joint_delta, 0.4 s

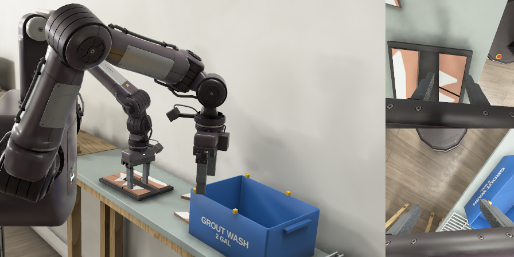R joints 161 14 -140 105 -48 59 -169, 449 -104 271, 0 0 -100, 31 95 0, 110. L joints 6 129 -32 131 -47 15 -105, 294 424 46, 0 0 -100, -75 -66 0, 56. Torso joints 648. Base. Camera 290 -1174 695, 11 96 -27, 99 -10 5

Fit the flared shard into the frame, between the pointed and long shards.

R499499499498500501499500 L328491738380444574603507 B500500500
